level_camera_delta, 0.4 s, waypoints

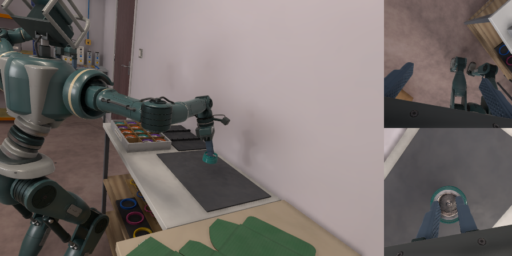R 138 388 940, 31 95 -6, -18 -1 -98, 27. L -670 198 1382, 0 100 0, 90 0 -43, 110. Base. Camera 499, 4 30 95, 99 -15 0

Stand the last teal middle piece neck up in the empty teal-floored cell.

R408502548500500502507 L500500500 B499500500
